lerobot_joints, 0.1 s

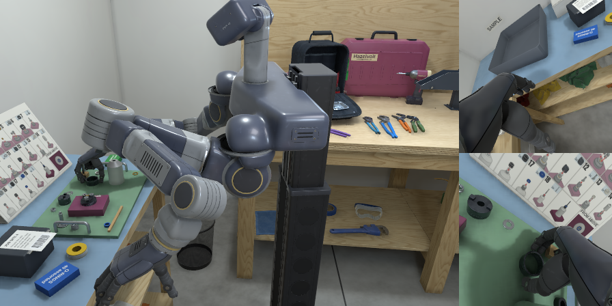R joints 59 59 -75 87 38 -68 32, 580 -327 29, 1 -1 -100, 99 -17 1, 52, tips 15 13 124, 24 80 126, 6 81 125, -10 41 66, -22 39 59. L joints -1 110 84 125 -79 -104 -122, 296 406 183, 0 0 -100, -100 0 0, 96, tips 15 12 123, 21 -106 124, 4 -106 125, -13 -107 122, -28 -104 102. Torso joints 560. Base. Camera 180 924 699, -8 -90 -42, -100 9 1
{"right_j1.pos": 59.2, "right_j2.pos": 58.8, "right_j3.pos": -75.3, "right_j4.pos": 86.8, "right_j5.pos": 38.1, "right_j6.pos": -68.4, "right_j7.pos": 31.8, "right_grip.pos": 54, "right_thumb_x.pos": 14.7, "right_thumb_y.pos": 13.3, "right_thumb_z.pos": 124.4, "right_index_x.pos": 23.8, "right_index_y.pos": 80.3, "right_index_z.pos": 125.7, "right_middle_x.pos": 6.3, "right_middle_y.pos": 81.0, "right_middle_z.pos": 125.4, "right_ring_x.pos": -10.1, "right_ring_y.pos": 40.6, "right_ring_z.pos": 65.9, "right_little_x.pos": -21.6, "right_little_y.pos": 38.8, "right_little_z.pos": 59.4, "left_j1.pos": -0.8, "left_j2.pos": 110.0, "left_j3.pos": 83.7, "left_j4.pos": 125.0, "left_j5.pos": -79.0, "left_j6.pos": -104.2, "left_j7.pos": -122.1, "left_grip.pos": 100, "left_thumb_x.pos": 15.1, "left_thumb_y.pos": 12.0, "left_thumb_z.pos": 123.1, "left_index_x.pos": 21.1, "left_index_y.pos": -105.7, "left_index_z.pos": 124.2, "left_middle_x.pos": 4.0, "left_middle_y.pos": -106.2, "left_middle_z.pos": 125.3, "left_ring_x.pos": -12.5, "left_ring_y.pos": -106.9, "left_ring_z.pos": 121.5, "left_little_x.pos": -28.1, "left_little_y.pos": -104.4, "left_little_z.pos": 102.2, "t1.pos": 559.7, "forward.pos": 0.0, "left.pos": 0.0, "turn_left.pos": 0.0}

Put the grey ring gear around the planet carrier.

{"right_j1.pos": 59.2, "right_j2.pos": 58.8, "right_j3.pos": -75.4, "right_j4.pos": 86.8, "right_j5.pos": 38.1, "right_j6.pos": -68.4, "right_j7.pos": 31.8, "right_grip.pos": 44, "right_thumb_x.pos": 14.7, "right_thumb_y.pos": 18.3, "right_thumb_z.pos": 124.4, "right_index_x.pos": 23.8, "right_index_y.pos": 75.3, "right_index_z.pos": 125.7, "right_middle_x.pos": 6.3, "right_middle_y.pos": 76.0, "right_middle_z.pos": 125.4, "right_ring_x.pos": -10.4, "right_ring_y.pos": 40.0, "right_ring_z.pos": 66.3, "right_little_x.pos": -21.4, "right_little_y.pos": 38.7, "right_little_z.pos": 59.4, "left_j1.pos": -0.8, "left_j2.pos": 110.0, "left_j3.pos": 83.7, "left_j4.pos": 125.0, "left_j5.pos": -79.0, "left_j6.pos": -104.2, "left_j7.pos": -122.0, "left_grip.pos": 100, "left_thumb_x.pos": 15.1, "left_thumb_y.pos": 12.0, "left_thumb_z.pos": 123.1, "left_index_x.pos": 21.1, "left_index_y.pos": -105.7, "left_index_z.pos": 124.2, "left_middle_x.pos": 4.0, "left_middle_y.pos": -106.2, "left_middle_z.pos": 125.3, "left_ring_x.pos": -12.5, "left_ring_y.pos": -106.9, "left_ring_z.pos": 121.5, "left_little_x.pos": -28.1, "left_little_y.pos": -104.4, "left_little_z.pos": 102.2, "t1.pos": 559.8, "forward.pos": 0.0, "left.pos": 0.0, "turn_left.pos": 0.0}
